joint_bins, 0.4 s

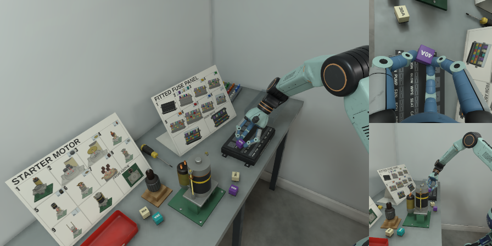R joints 41 35 89 53 66 -45, 490 -232 104, 37 53 -76, 88 -47 10, 16, tips 0 -34 146, 5 3 144, -6 4 145. Torso joints 207. Base. Camera 224 477 774, 49 -63 -60, -83 -55 -10

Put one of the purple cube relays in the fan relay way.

137 168 77 137 168 147 25 128 128 128 129 128 129 128 128 128 128 128 128 128
